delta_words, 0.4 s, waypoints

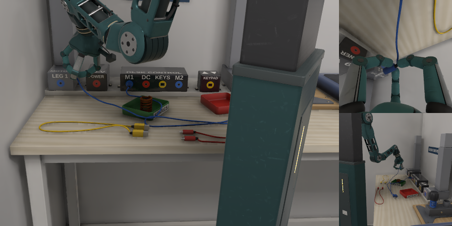R -274 312 1024, -38 92 11, -78 -26 -57, 13, tips 0 -15 136, 12 7 135, -14 8 136. Base. Camera 1189, 2 38 93, 100 -4 0

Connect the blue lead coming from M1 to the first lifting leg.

R left 59 down 53 away 17 tipnear 7 tipright 7 close 13t500507496i493496495m510494493 B500500500
